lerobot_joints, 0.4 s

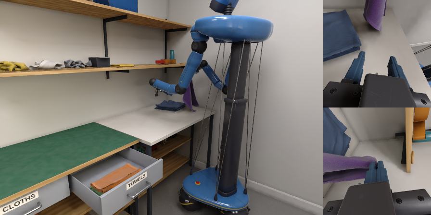R joints -31 3 137 -29 -77 -70, 535 -67 1236, 93 0 -37, 37 0 93, 5. L joints 18 19 83 57 -111 -91, 526 178 1025, -1 -82 -57, -100 0 0, 50. Torso joints 796. Base. Camera -1061 1218 1383, 83 -50 -25, -51 -86 1
{"right_j1.pos": -30.7, "right_j2.pos": 3.1, "right_j3.pos": 137.1, "right_j4.pos": -29.3, "right_j5.pos": -77.0, "right_j6.pos": -70.1, "right_grip.pos": 5, "left_j1.pos": 17.7, "left_j2.pos": 18.6, "left_j3.pos": 82.9, "left_j4.pos": 56.5, "left_j5.pos": -111.4, "left_j6.pos": -90.5, "left_grip.pos": 54, "t1.pos": 795.7, "forward.pos": 0.0, "left.pos": 0.0, "turn_left.pos": 0.0}

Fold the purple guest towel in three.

{"right_j1.pos": -30.5, "right_j2.pos": 3.0, "right_j3.pos": 137.1, "right_j4.pos": -29.1, "right_j5.pos": -76.9, "right_j6.pos": -70.2, "right_grip.pos": 7, "left_j1.pos": 17.6, "left_j2.pos": 18.6, "left_j3.pos": 83.0, "left_j4.pos": 56.5, "left_j5.pos": -111.3, "left_j6.pos": -90.4, "left_grip.pos": 54, "t1.pos": 795.7, "forward.pos": -31.3, "left.pos": 68.6, "turn_left.pos": 4.1}
